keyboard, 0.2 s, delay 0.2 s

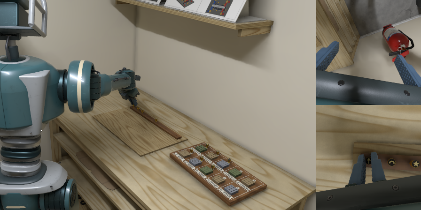R -94 762 1718, 31 87 39, 79 -1 -62, 12. L -622 316 1311, 0 100 0, -100 0 -7, 110. Base. Camera 1688, 2 41 91, 100 -5 0

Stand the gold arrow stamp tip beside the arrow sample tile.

R> d5 r25 s6 x5
